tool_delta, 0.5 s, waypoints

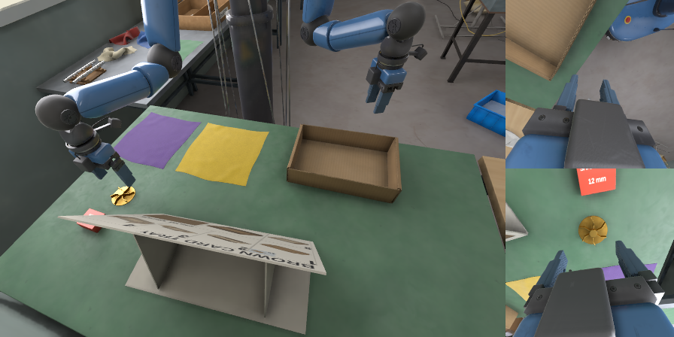R -438 495 412, 0 100 0, -95 0 32, 94. L 332 451 606, 1 100 1, -11 -1 99, 44. Base. Camera 578, -7 76 64, 100 9 0

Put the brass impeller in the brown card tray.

R511512549500501451500 L500500500 B500500500
